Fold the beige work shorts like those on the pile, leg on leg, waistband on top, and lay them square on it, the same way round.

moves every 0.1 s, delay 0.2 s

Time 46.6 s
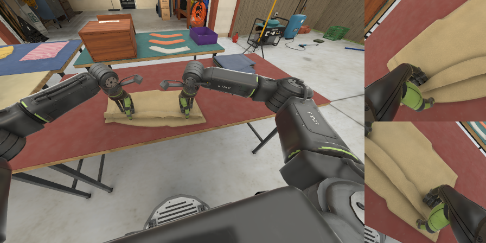C550 R506608352508594467477534591046t515517625i521577625m504577625r487577622l473579609e580558322 L440608349508594467523466409046t515484625i521423625m504424625r488423622l472421609e395557280 E486550

R503499492 L502499492
hold
hold
hold
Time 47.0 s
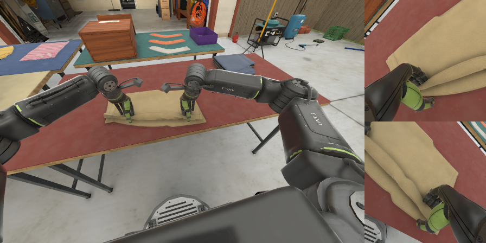C550 R507608348508594467477534591046t515517625i521577625m504577625r487577622l473579609e582559321 L440608345508594467523466409046t515484625i521423625m504424625r488423622l472421609e393558278 E486550

hold
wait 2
R500499494 L502499494
R501499489 L504499489
R502499486 L504499487
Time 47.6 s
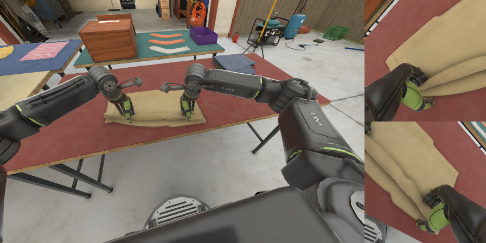C550 R507608348508594467477534591045t515517625i521577625m504577625r487577622l473579609e582559321 L440608345508594467523466409046t515484625i521423625m504424625r488423622l472421609e393558278 E486550

R502500486 L504499488
R502500487 L505499488
R502500487 L505499488
R502499487 L505499488
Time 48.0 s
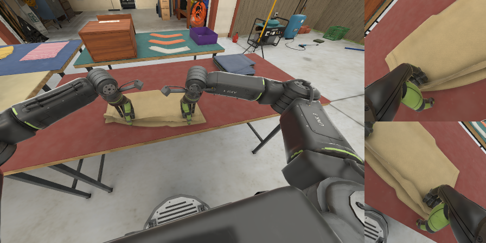C550 R507608343508594467477534591046t515517625i521577625m504577625r487577622l473579609e584559320 L442608341508594467523466409046t515484625i521423625m504424625r488423622l472421609e391558277 E486550

R502499486 L505499488
R502499486m500499500 L505499488
R502500486 L504500488
R502500487 L504500488
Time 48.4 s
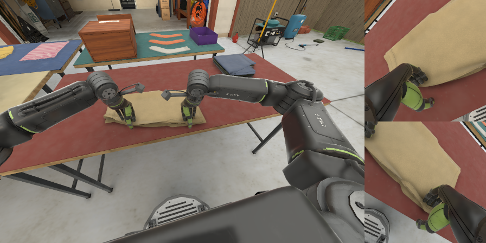C550 R508608338508594467477534591046t515517625i521577625m504578625r487577622l473579609e586559320 L444608336508594467523466409046t515484625i521423625m504424625r488423622l472421609e390558275 E486550

R502500487 L505499488
R502499487i500499500 L505499488
R501499487 L504499489
R500499491 L503499492
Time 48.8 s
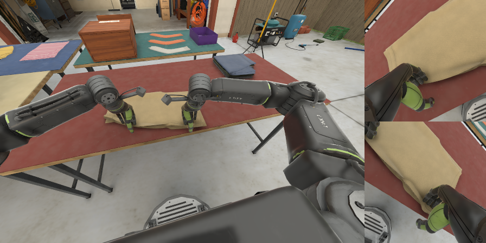C550 R509608333508594467477534591046t515517625i521578626m504577625r487577622l473579609e587559319 L446608331508594467523466409046t515484625i521423625m504424625r488423622l472421609e389559274 E486550

Ri500499500
hold
hold
hold
